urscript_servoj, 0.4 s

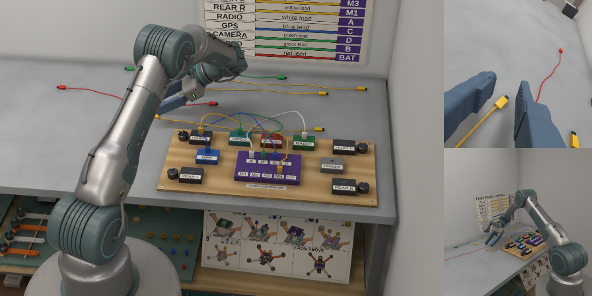R joints 41 51 78 51 87 34, 588 -226 836, 23 82 -52, 97 -17 16, 32. Torso joints 26. Base. Camera -950 -66 1964, 74 -17 -65, -24 -97 -3
servoj([0.7085, 0.8971, 1.3573, 0.8839, 1.5194, 0.5901])
rq_move(165)
set_torso([0.026])
set_base([0.000, 0.000, 0.0000])

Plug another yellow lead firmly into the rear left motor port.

servoj([0.7694, 0.8786, 1.5759, 1.1727, 1.4036, 0.5558])
